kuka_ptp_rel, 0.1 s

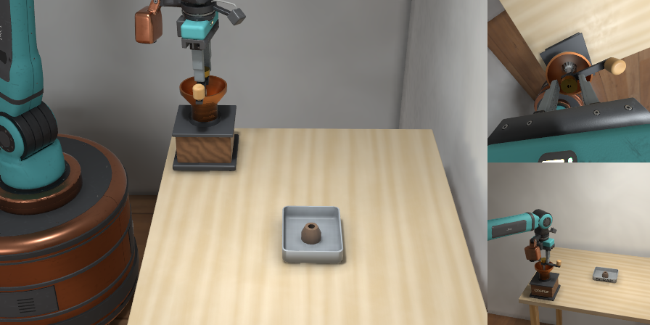R joints 0 4 93 0 83 157, 700 1 207, 0 0 -100, 39 -92 0, 38. Camera 1664 -1142 939, -51 67 -54, 81 59 -2

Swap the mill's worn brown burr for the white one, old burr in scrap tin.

PTP_REL {A1 0.06, A2 0.00, A3 0.00, A4 0.06, A5 -0.03, A6 -8.27}
